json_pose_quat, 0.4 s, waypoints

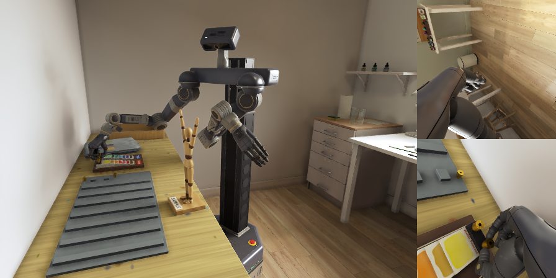R 540 -425 49, -1 0 -100, 100 8 -1, 7, tips 17 31 106, 18 63 108, 6 43 73, -10 40 64, -21 39 58. L 199 341 186, -70 29 -65, -58 -76 29, 96, tips 15 12 123, 21 -106 124, 4 -106 125, -13 -107 122, -28 -104 102. Base. Camera 1057 882 533, -70 -66 -27, -69 72 1
{"right": {"position": [0.540, -0.425, 0.049], "rotation": [0.005, -0.677, -0.736, 0.006], "gripper": 0.007, "thumb": [0.017, 0.031, 0.106], "index": [0.018, 0.063, 0.108], "middle": [0.006, 0.043, 0.073], "ring": [-0.010, 0.040, 0.064], "little": [-0.021, 0.039, 0.058]}, "left": {"position": [0.199, 0.341, 0.186], "rotation": [0.000, 0.840, -0.346, -0.418], "gripper": 0.096, "thumb": [0.015, 0.012, 0.123], "index": [0.021, -0.106, 0.124], "middle": [0.004, -0.106, 0.125], "ring": [-0.013, -0.107, 0.122], "little": [-0.028, -0.104, 0.102]}, "base": [0.000, 0.000, 0.000]}

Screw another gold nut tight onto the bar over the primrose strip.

{"right": {"position": [0.542, -0.426, 0.049], "rotation": [0.001, -0.505, -0.863, 0.002], "gripper": 0.000, "thumb": [0.019, 0.048, 0.098], "index": [0.021, 0.047, 0.099], "middle": [0.006, 0.043, 0.071], "ring": [-0.010, 0.040, 0.063], "little": [-0.021, 0.039, 0.057]}, "left": {"rotation": [0.001, 0.840, -0.347, -0.418]}}
